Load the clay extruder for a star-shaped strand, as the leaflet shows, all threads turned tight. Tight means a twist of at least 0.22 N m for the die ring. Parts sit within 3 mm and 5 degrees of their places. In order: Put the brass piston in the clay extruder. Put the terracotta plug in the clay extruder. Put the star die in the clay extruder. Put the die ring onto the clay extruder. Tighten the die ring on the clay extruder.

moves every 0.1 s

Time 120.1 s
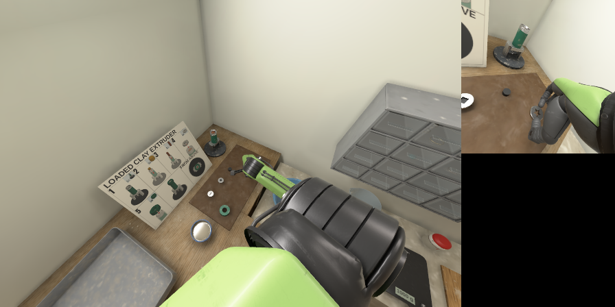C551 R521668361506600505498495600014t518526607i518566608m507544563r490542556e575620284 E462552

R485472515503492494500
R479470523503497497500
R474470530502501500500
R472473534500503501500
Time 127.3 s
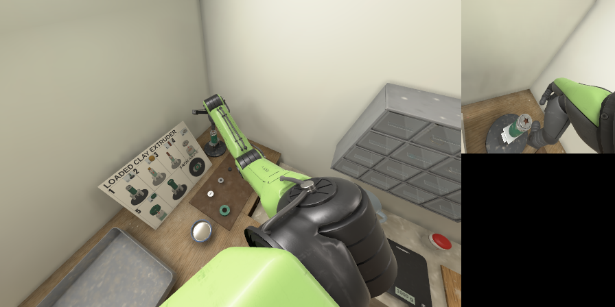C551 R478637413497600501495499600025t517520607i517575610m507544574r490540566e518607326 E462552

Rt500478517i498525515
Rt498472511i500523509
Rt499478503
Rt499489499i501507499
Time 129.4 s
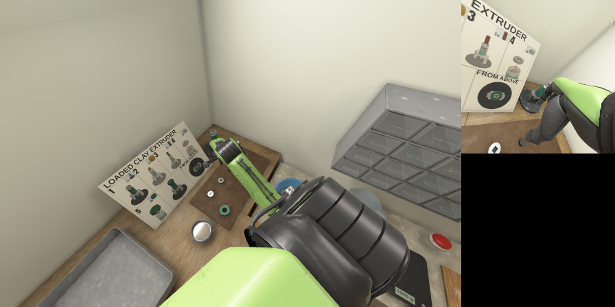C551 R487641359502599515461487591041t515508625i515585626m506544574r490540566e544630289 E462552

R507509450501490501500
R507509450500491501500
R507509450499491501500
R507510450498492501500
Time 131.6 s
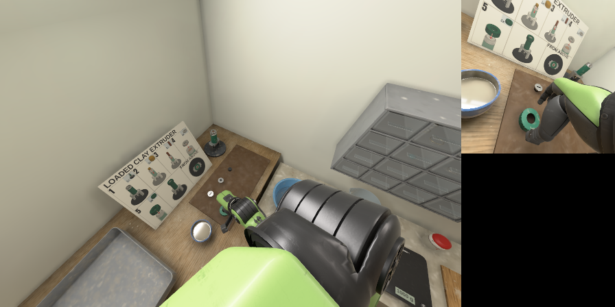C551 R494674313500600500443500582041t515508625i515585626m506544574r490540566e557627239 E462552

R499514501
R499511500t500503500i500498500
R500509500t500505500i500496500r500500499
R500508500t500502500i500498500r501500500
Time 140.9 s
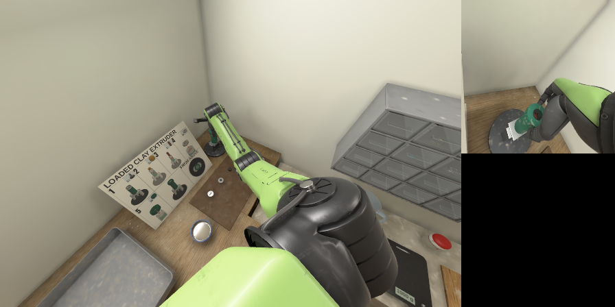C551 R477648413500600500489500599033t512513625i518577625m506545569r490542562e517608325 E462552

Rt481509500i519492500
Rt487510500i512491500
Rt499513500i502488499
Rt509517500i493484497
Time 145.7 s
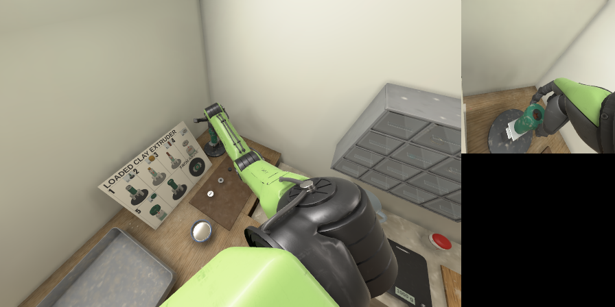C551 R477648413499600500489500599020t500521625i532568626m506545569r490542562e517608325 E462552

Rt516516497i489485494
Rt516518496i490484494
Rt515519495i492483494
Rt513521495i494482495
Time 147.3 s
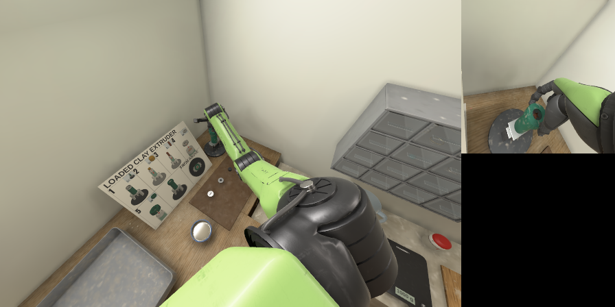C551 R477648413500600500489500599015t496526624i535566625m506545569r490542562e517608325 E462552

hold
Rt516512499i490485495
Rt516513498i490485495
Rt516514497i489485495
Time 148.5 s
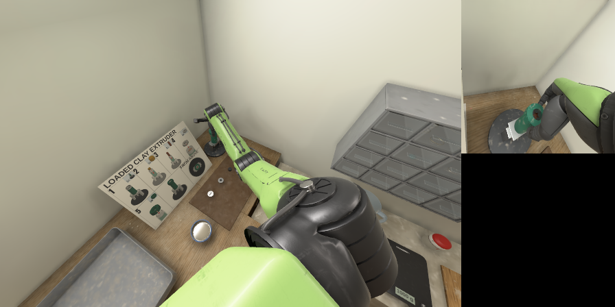C551 R477648413500600500489500599032t516514624i515576625m506545569r490542562e517608325 E462552

Rt487501500i513499500
Rt480506500i518494500
Rt481509500i517492500
Rt491511500i508491499
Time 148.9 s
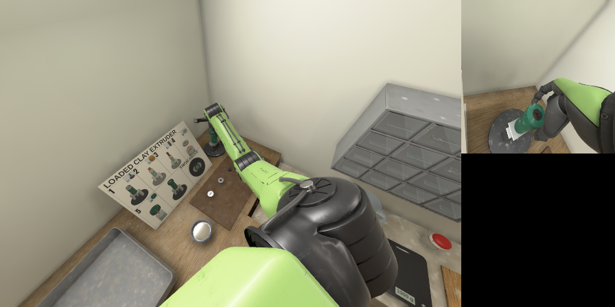C551 R477648413500600500489500599026t496517624i533572625m506545569r490542562e517608325 E462552

Rt503515500i498487498
Rt512518500i491483496
Rt516514500i490484496
Rt516512500
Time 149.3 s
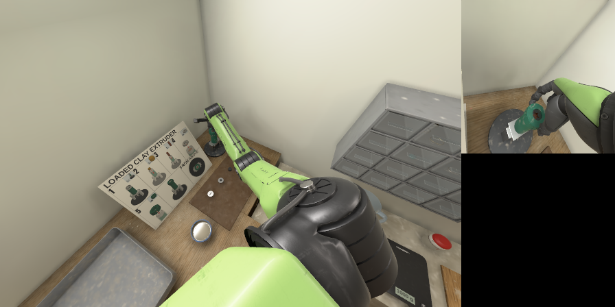C551 R477648413500600500489500599016t496525624i534567625m506545569r490542562e517608325 E462552

Rt516512500i490485496
Rt515513498i490484495
Rt515515497i490484494
Rt515516496i490484494
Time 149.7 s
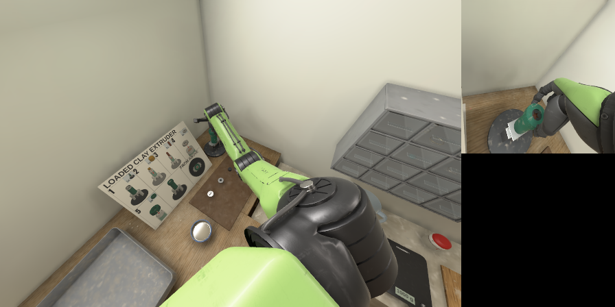C551 R477648413500600500489500599022t503520625i528570626m506545569r490542562e517608324 E462552

Rt516517496i491483495
Rt515519496i492483495
Ri494482495
Rt504500500i495501500
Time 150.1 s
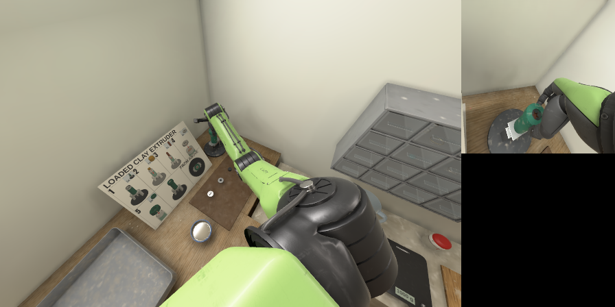C551 R477648413500600500489500599027t514517625i516572625m506545569r490542562e517608324 E462552

Rt501498499i498503500
Rt500496499i500505500
Rt498497500i503503500
R500500500t491499500i510501500
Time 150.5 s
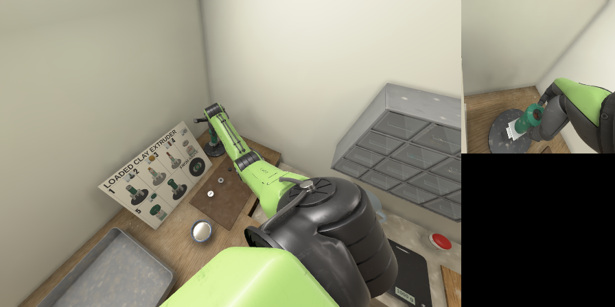C551 R477648413500600500489500599033t515513624i515577625m506545569r490542562e517608325 E462552

Rt483504500i517496500
Rt480509500i518492500
Rt487510500i512491500
Rt499513500i502488499
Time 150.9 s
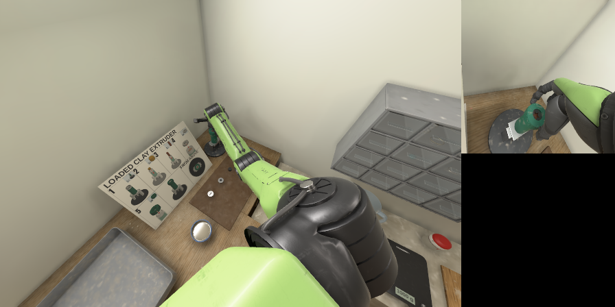C551 R477648413500600500489500599023t494519624i535570625m506545569r490542562e517608325 E462552

Rt509517500i493484497
Rt513519499i490482495
Rt515513500i490485496
Rt515512500
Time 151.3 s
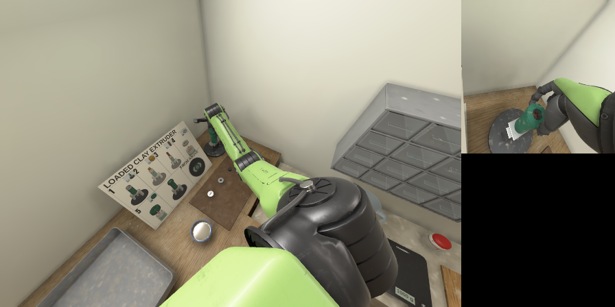C551 R477648413500600500489500599016t497525625i534567625m506545569r490542562e517608325 E462552

Rt516512499i490485495
Rt516514498i490485495
Rt516515497i489485494
Rt516517496i489484494
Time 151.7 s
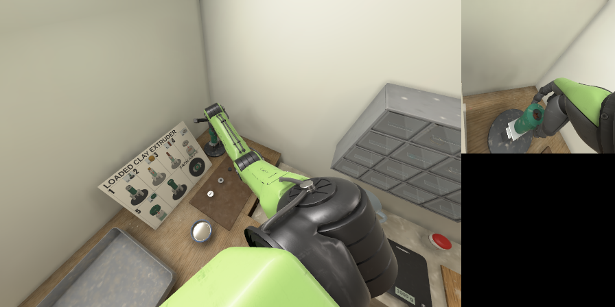C551 R477648413500600500489500599023t503519625i528570626m506545569r490542562e517608324 E462552

Rt516518496i491483495
Rt514520495i493482495
Rt512521495
Rt503500500i497501500
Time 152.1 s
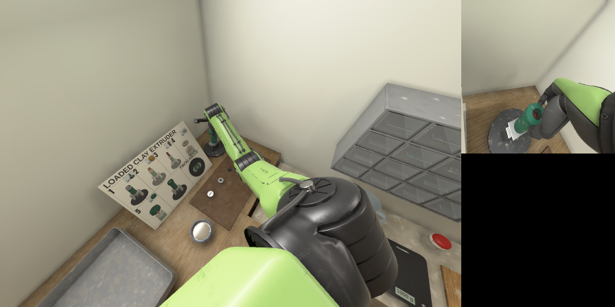C551 R477648413500600500489500599027t516516625i515573625m506545569r490542562e517609324 E462552

Rt500497500i499505500
Rt498497500i501505500
Rt493498500i507502500
Rt485502499i514498500
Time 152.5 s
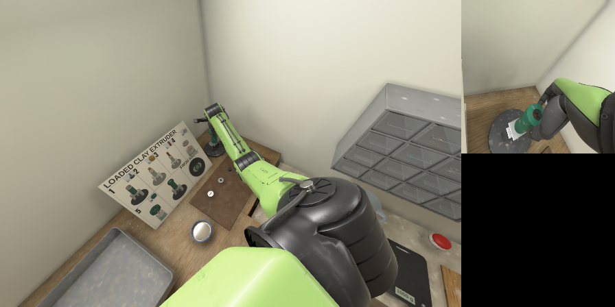C551 R477648413500600500489500599033t514513625i516577625m506545569r490542562e517608325 E462552

Rt480507500i518493500
Rt483509499i516492500
Rt494511500i507490499
Rt506516500i497486498
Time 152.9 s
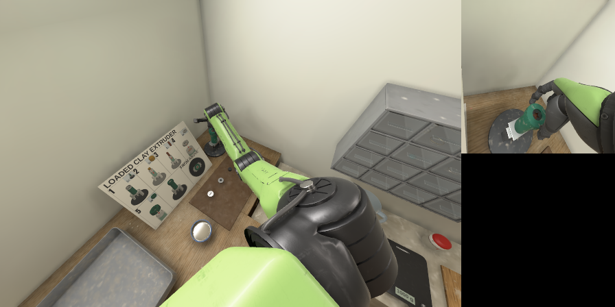C551 R477648413500600500489500599020t494521624i536569625m506545569r490542562e517608325 E462552

Rt512519500i490482496
Rt516513500i490485496
hold
Rt516512499i490485495
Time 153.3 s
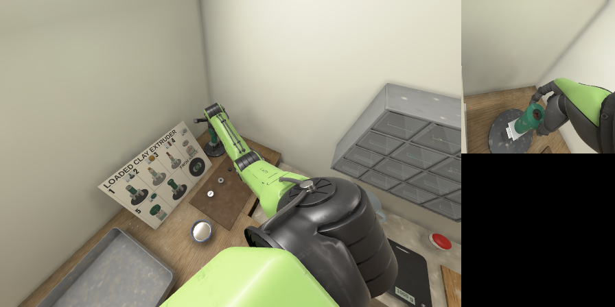C551 R477648413500600500489500599017t498523625i533567626m506545569r490542562e517608325 E462552

Rt515514498i490485495
Rt516515497i489485494
Rt516516496i490485494
Rt516518496i491484495
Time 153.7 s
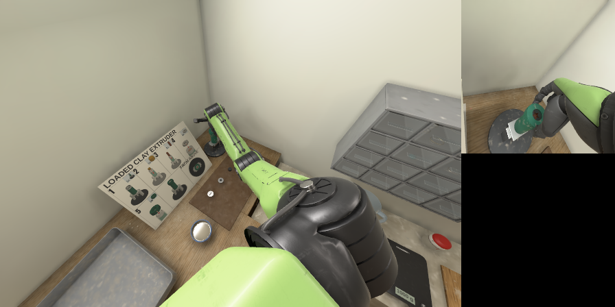C551 R477648413500600500489500599024t506519625i525571625m506545569r490542562e517608324 E462552

Rt514519496i492483495
Rt512520495
Rt504500499i495501500
Rt501498499i498504500
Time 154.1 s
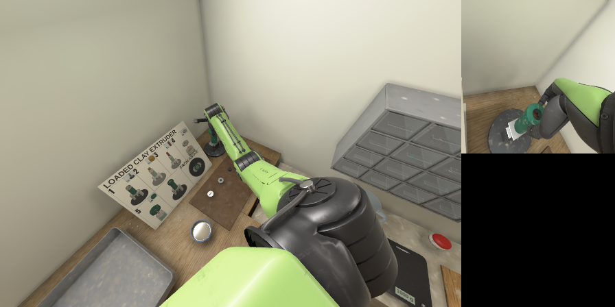C551 R477648413500600500489500599028t516516625i515573625m506545569r490542562e517608324 E462552

Rt500496500i500505500
R500500500t496498500i504503500
Rt488500500i511500500
Rt481505500i517495500
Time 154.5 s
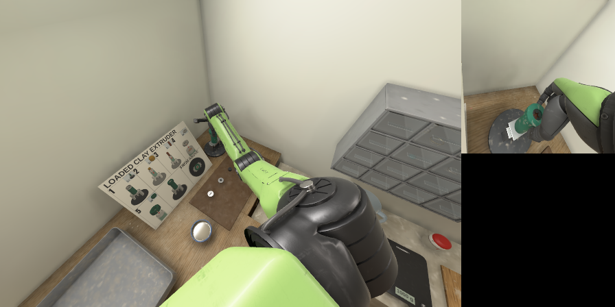C551 R477648413500600500489500599033t511513624i519577625m506545569r490542562e517608325 E462552

Rt481509500i518492500
Rt489510500i510491500
Rt501514500i500488498
Rt511518500i492483496
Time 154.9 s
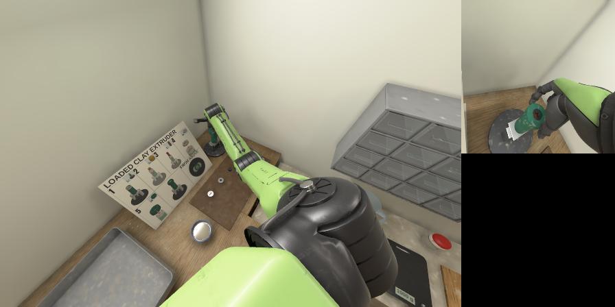C551 R477648413500600500489500599019t494523624i535568625m506545569r490542562e517608325 E462552

Rt514519499i490481495
Rt516513500i490484496
Rt517512500
Rt517512499i489484495
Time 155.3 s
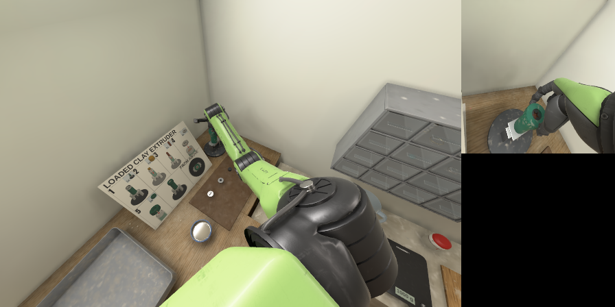C551 R477648413499600500489500599018t498524625i533568626m506545569r490542562e517608325 E462552

Rt516514497i489484494
Rt516515497i489484494
Rt515517496i490483494
Rt515519496i492483495
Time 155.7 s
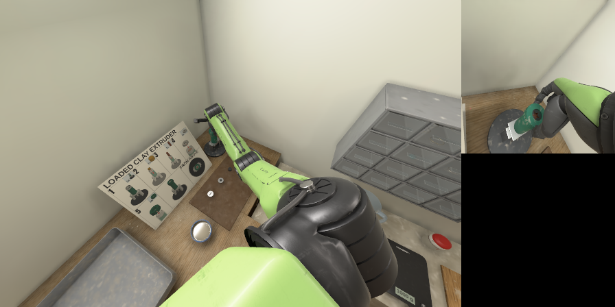C551 R477648413500600500489500599025t507518625i523572626m506545569r490542562e517608324 E462552

Rt513520495i494482495
hold
Rt502499499i498502500
Rt500496499i500505500
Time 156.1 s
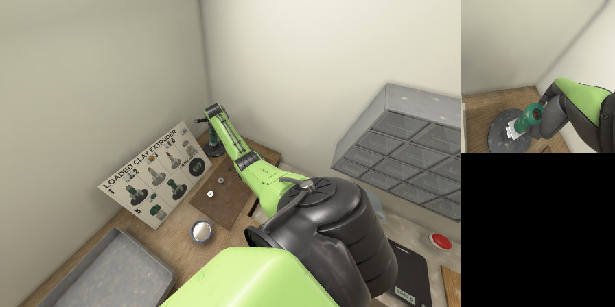C551 R477648413500600500489500599028t516516625i514573625m506545569r490542562e517608324 E462552

Rt498496500i502505500
Rt491499500i508502500
Rt484503500i516497500
Rt480508500i519493500
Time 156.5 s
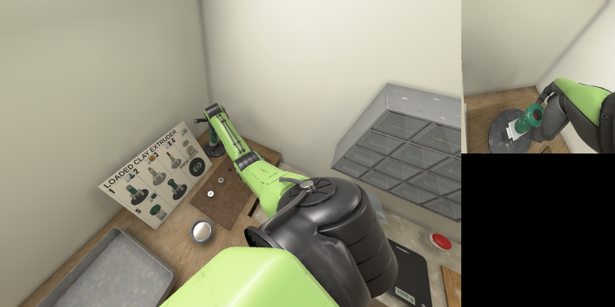C551 R477648413500600500489500599032t507514624i523577625m506545569r490542562e517608325 E462552

Rt485509500i514491500
Rt496512500i504489499
Rt507517500i494485497
Rt513519499i490482495
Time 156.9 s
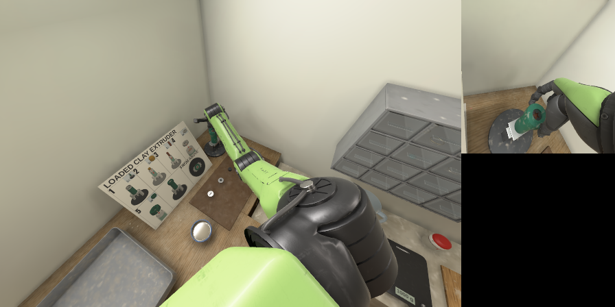C551 R477648413500600500489500599016t495524625i535566625m506545569r490542562e517608325 E462552

Rt516513500i491485496
Ri491485496
Rt516512499i490485495
Rt516514498i489485495
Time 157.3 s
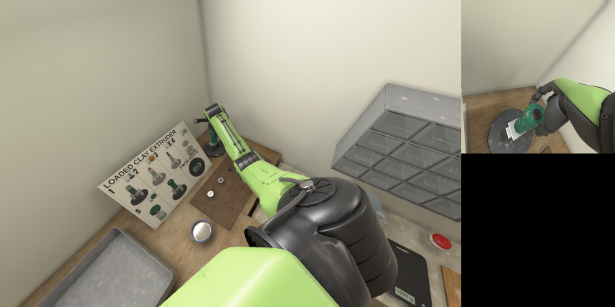C551 R477648413500600500489500599019t499522625i533568625m506545569r490542562e517608325 E462552

Rt516515497i488485495
Rt516517496i489485494
Rt516518496i491483495
Rt514520496i493482495
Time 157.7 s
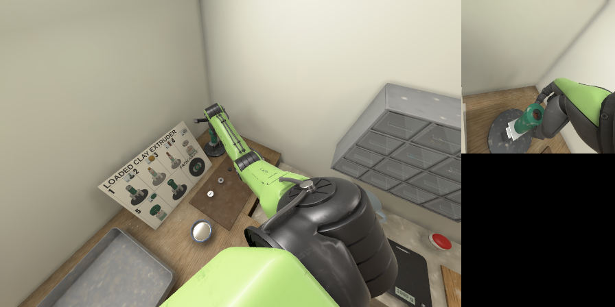C551 R477648413500600500489500599026t509517625i521572625m506545569r490542562e517608324 E462552

Rt512521495
Rt504500499i497501500
Rt501497499i500504500
Rt499496500i500505500
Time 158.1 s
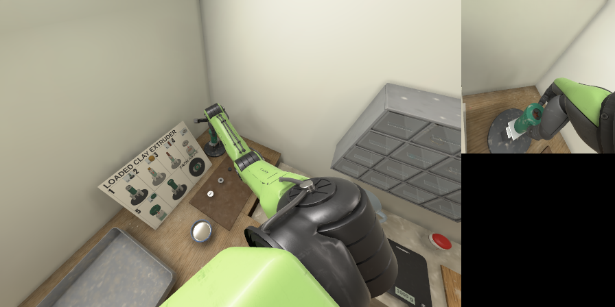C551 R477648413500600500489500599030t516515624i515575625m506545569r490542562e517609324 E462552

Rt495498500i505503500
Rt487501500i513499500
Rt481506500i519494500
Rt482509500i517492500
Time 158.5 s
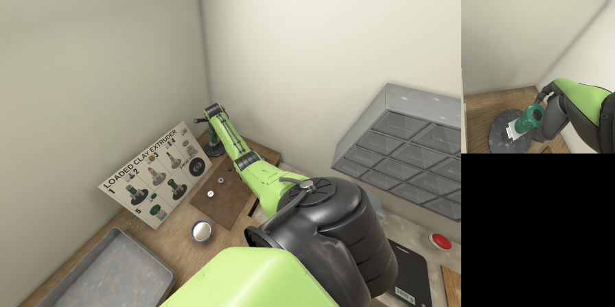C551 R477648413500600500489500599031t503514625i527575625m506545569r490542562e517608325 E462552

Rt491511500i508490499
Rt503515500i498486498
Rt512519500i491482496
Rt516514500i490485496
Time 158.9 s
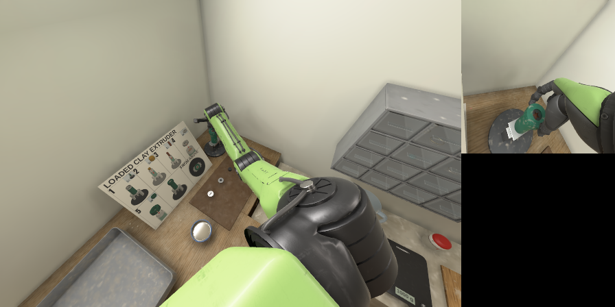C551 R477648413500600500489500599016t495525625i535566625m506545569r490542562e517608325 E462552

hold
Rt515512499i490485495
Rt515513498i490485495
Rt516514497i490485494
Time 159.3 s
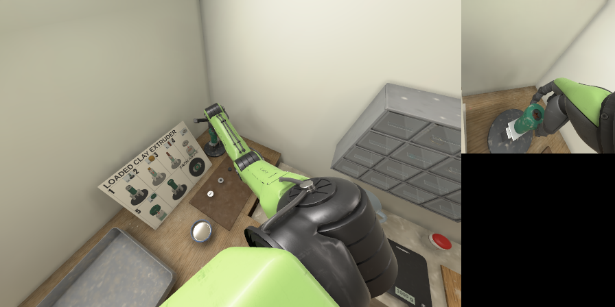C551 R477648413499600500489500599020t500522625i531568625m506545569r490542562e517608324 E462552

Rt516516497i490485495
Rt516518496i491484495
Rt515519496i492483495
Rt513520495i494483495
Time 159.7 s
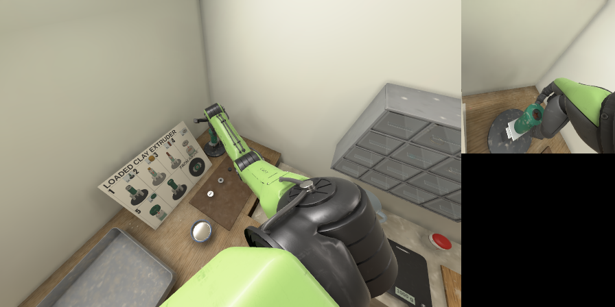C551 R477648413500600500489500599026t511517625i520572625m506545569r490542562e517608324 E462552

Rt505501499i494501500
Rt502499499i497503500
Rt500497500i499505500
Rt497498500i502504500
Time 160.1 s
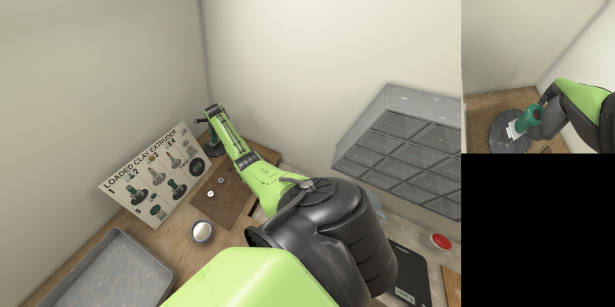C551 R477648413500600500489500599031t515515624i515575625m506545569r490542562e517608325 E462552

R500500500t490499500i509501500
Rt483504500i517496500
Rt481508500i519492500
Rt487510500i512491500
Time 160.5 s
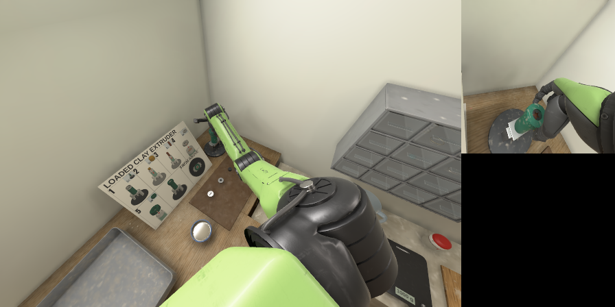C551 R477648413500600500489500599028t499516625i531574626m506545569r490542562e517608325 E462552

Rt499513500i502488499
Rt509517500i493484497
Rt513519499i490481495
Rt516513500i490484495
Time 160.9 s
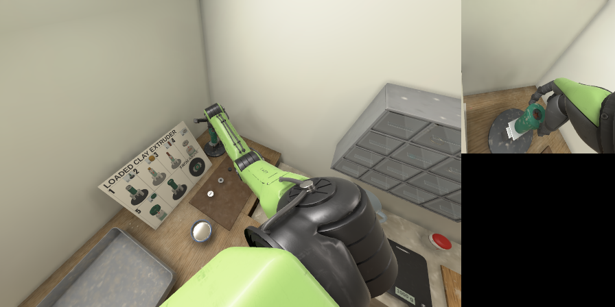C551 R477648413500600500489500599016t495525624i535567625m506545569r490542562e517608324 E462552

Rt516512500i490484495
Rt517512499i489485495
Rt516514498i489485495
Rt516515497i489484494
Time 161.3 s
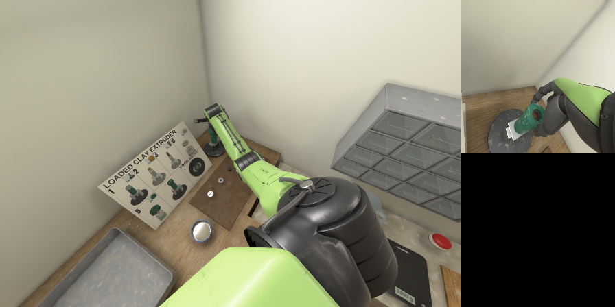C551 R477648413499600500489500599021t502521625i530570626m506545569r490542562e517608324 E462552

Rt516517496i490483494
Rt515518495i491483494
Rt513520495i493482495
Rt510521495
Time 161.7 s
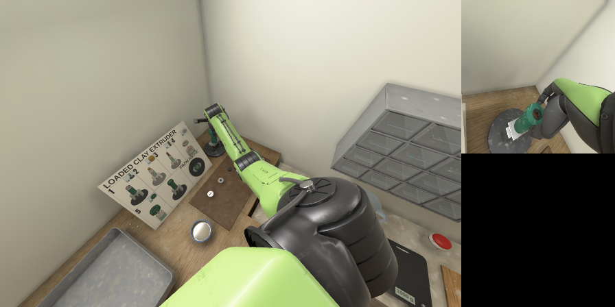C551 R477648413500600500489500599027t514517625i517573625m506545569r490542562e517609324 E462552

Rt502499500i497501500
Rt500496500i499504500
Rt499496500i501504500
Rt493498500i507502500
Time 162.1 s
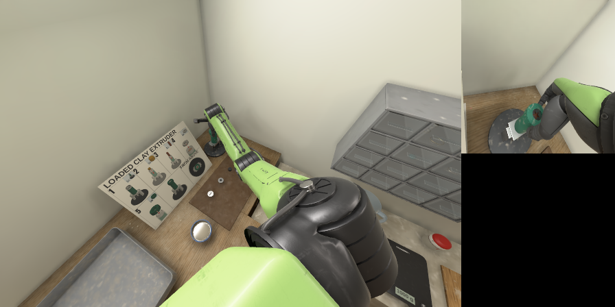C551 R477648413500600500489500599031t516514625i514576625m506545569r490542562e517609324 E462552

R500500500t485502500i514498500
Rt480507500i519494500
Rt483509499i516492500
Rt494511499i506490499
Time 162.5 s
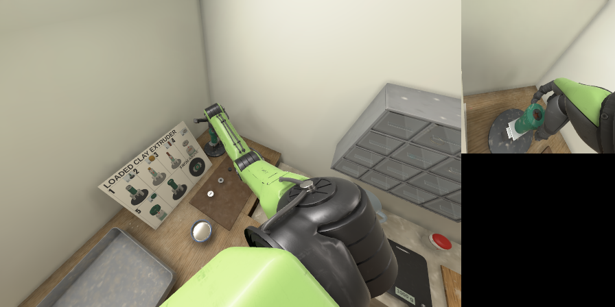C551 R477648413500600500489500599025t496518625i534572625m506545569r490542562e517608325 E462552

Rt506516500i496486498
Rt512519500i490482496
Rt515513500
Rt515513500i490485496
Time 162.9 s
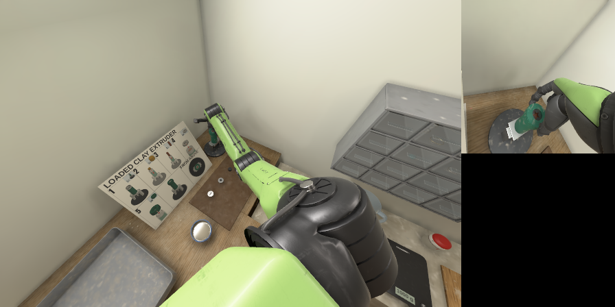C551 R477648413500600500489500599016t496525625i535566625m506545569r490542562e517608325 E462552

Rt516512499i490485495
Rt516513498i489485494
Rt516515497i489485494
Rt516516496i489485494
